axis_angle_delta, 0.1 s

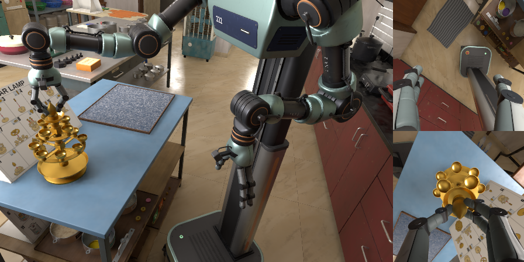R 628 -239 1057, 0 0 -100, 100 -3 0, 16, tips 0 -17 145, 12 17 147, -12 15 146. L 204 236 1016, 0 0 -100, -1 -100 0, 126, tips 0 75 145, 12 -74 147, -12 -74 147. Base. Camera 570 646 1526, -41 -73 -55, -90 43 10

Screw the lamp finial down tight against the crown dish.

right position: 0.0 0.4 0.0; rotation: 0.00 0.00 -1.00 28.0; gripper: 0.1; thumb: 0.0 1.3 -0.5; index: 0.0 -1.1 -0.3; middle: 0.0 -0.8 -0.3
left position: 0.0 0.1 0.0; rotation: 0.11 -0.99 -0.03 0.1
base: 0.0 0.0 0.0
